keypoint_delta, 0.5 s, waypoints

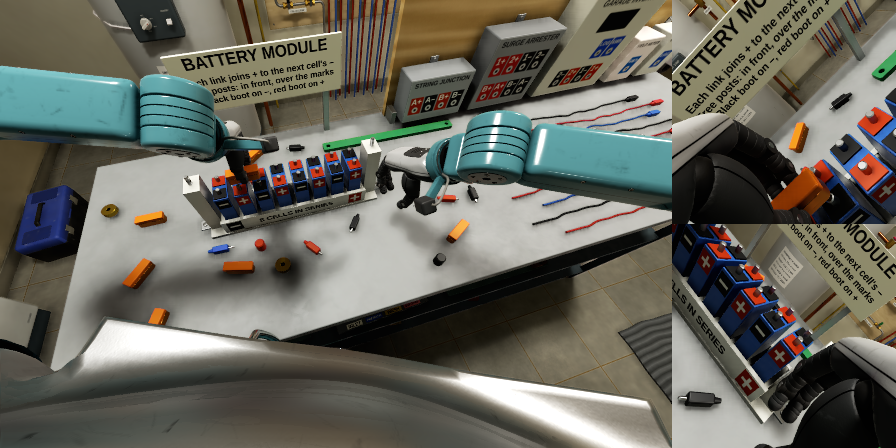R 115 412 313, -1 100 0, -51 -1 86, 30, tips 16 25 124, 24 70 125, 6 69 124. L -177 375 338, -1 100 0, 25 0 -97, 13, tips 15 -34 124, 24 -62 125, 6 -62 125. Base. Camera 537, 0 86 51, 100 0 0

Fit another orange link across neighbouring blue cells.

R631549453514499501494500498t499497501i501501501m500503501 L503500499498499511504499486t503468485i497516494m500518491 B500500500
